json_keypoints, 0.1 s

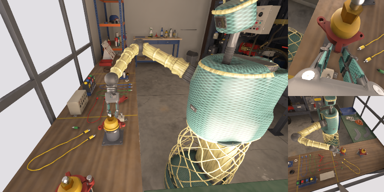R 672 -157 104, 11 49 -86, 97 -23 0, 32. Base. Camera 700 552 651, -27 -82 -51, -95 31 1
{"arm": {"points": [658.8, -215.3, 207.9, 647.0, -150.7, 104.2, 697.3, -162.5, 104.0]}, "base": [0.0, 0.0, 0.000]}

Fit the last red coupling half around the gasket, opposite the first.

{"arm": {"points": [658.5, -217.1, 215.6, 646.6, -152.5, 111.9, 697.0, -164.4, 111.6]}}
